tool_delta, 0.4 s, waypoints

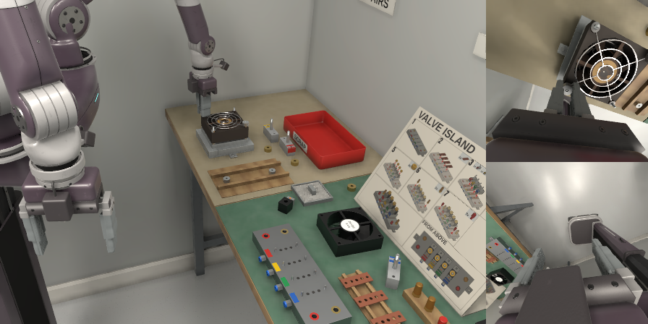R -241 500 534, 0 100 0, -100 0 -7, 94. L -111 699 1365, 0 100 0, 54 0 -84, 18. Base. Camera 799, 1 55 84, 100 -2 0

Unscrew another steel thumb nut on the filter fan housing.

R500500500 L500499500500500575515 B500500500
